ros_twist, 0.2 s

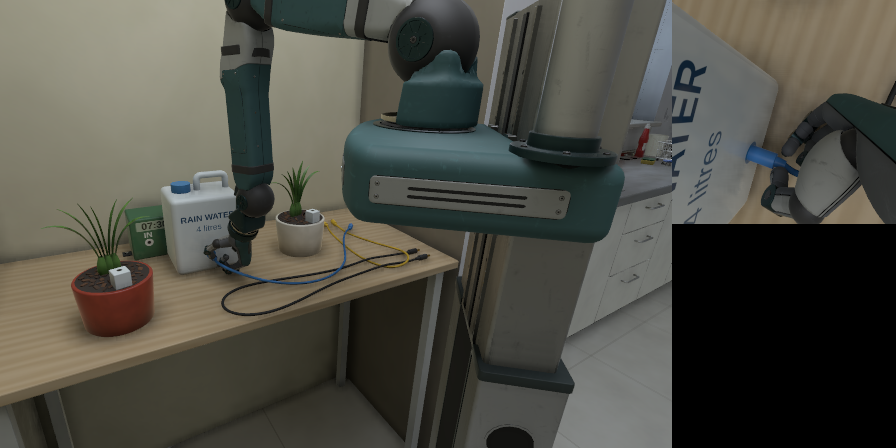R 503 -214 38, 87 2 -48, -44 -40 -81, 7, tips 18 32 106, 18 63 108, 6 43 74. Base. Camera 89 574 466, 14 -92 -35, -99 -17 4

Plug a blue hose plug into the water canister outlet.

twist: {linear: {x: 0.000, y: 0.000, z: 0.000}, angular: {x: 0.00, y: 0.00, z: 0.00}}
gripper: {position: 0.000}
thumb: {thumb_x: 0.001, thumb_y: 0.020, thumb_z: 0.000}
index: {index_x: 0.007, index_y: -0.028, index_z: -0.003}
middle: {middle_x: 0.000, middle_y: 0.000, middle_z: 0.000}
cmd_vel: {linear: {x: 0.000, y: 0.000}, angular: {z: 0.00}}
